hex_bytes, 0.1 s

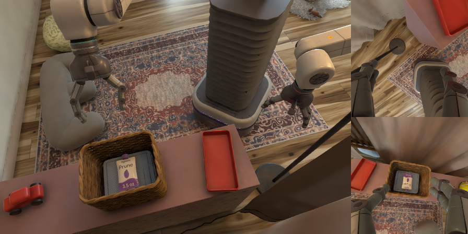R -232 469 309, 4 84 -54, -90 -20 -38, 85, tips 0 -51 145, 12 51 147, -12 51 147. L 338 704 412, 0 100 0, -85 0 53, 126, tips 0 75 145, 12 -74 147, -12 -74 147. Camera 1505, -7 86 51, 100 8 0

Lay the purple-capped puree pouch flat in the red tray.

84E84380B7D88038B552C8008008008008008008008008007E17D4864800800800000800800800800800800800800800
